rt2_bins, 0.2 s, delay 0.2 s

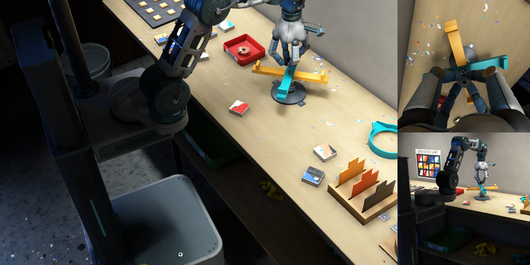R 569 -78 963, 0 1 -100, -98 19 0, 23, tips 0 -19 156, 21 0 157, 0 23 157, -21 0 157. Base. Camera -104 -1188 1961, 21 67 -71, 92 -38 -9

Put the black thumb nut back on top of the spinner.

0 128 128 125 128 128 128 243 128 128 128 128 128 128 128 128 128 128 128 128 128 128 128
